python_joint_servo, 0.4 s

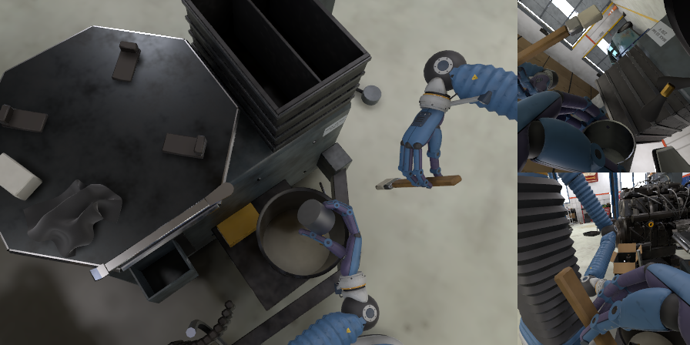R joints 70 32 -87 70 -47 102 125, 618 -172 537, -77 -18 -61, -32 94 12, 23, tips 14 26 145, 22 64 143, 6 63 143, -11 60 138. L joints 19 26 -71 98 -82 -72 24, 597 85 410, 77 63 7, -60 76 -23, 72, tips 14 2 145, 23 -84 142, 6 -86 143, -10 -84 138. Torso joints 324. Camera 389 277 1405, 34 -7 -94, -18 -98 1
right.servo_j([1.216, 0.556, -1.523, 1.230, -0.817, 1.784, 2.185])
right.gripper.move(0.023)
right.move_thumb(0.014, 0.026, 0.145)
right.move_index(0.022, 0.064, 0.143)
right.move_middle(0.006, 0.063, 0.143)
right.move_ring(-0.011, 0.060, 0.138)
left.servo_j([0.339, 0.460, -1.232, 1.707, -1.428, -1.254, 0.419])
left.gripper.move(0.072)
left.move_thumb(0.014, 0.002, 0.145)
left.move_index(0.023, -0.084, 0.142)
left.move_middle(0.006, -0.086, 0.143)
left.move_ring(-0.010, -0.084, 0.138)
torso.move(0.324)

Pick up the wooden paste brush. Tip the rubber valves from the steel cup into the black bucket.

right.servo_j([1.215, 0.556, -1.523, 1.230, -0.816, 1.784, 2.184])
right.gripper.move(0.008)
right.move_thumb(0.016, 0.065, 0.139)
right.move_index(0.020, 0.039, 0.132)
right.move_middle(0.005, 0.049, 0.137)
right.move_ring(-0.011, 0.054, 0.136)
left.servo_j([0.350, 0.453, -1.255, 1.661, -1.501, -1.276, 0.403])
left.gripper.move(0.058)
left.move_thumb(0.014, -0.032, 0.147)
left.move_index(0.022, -0.058, 0.137)
left.move_middle(0.006, -0.070, 0.138)
left.move_ring(-0.010, -0.077, 0.137)
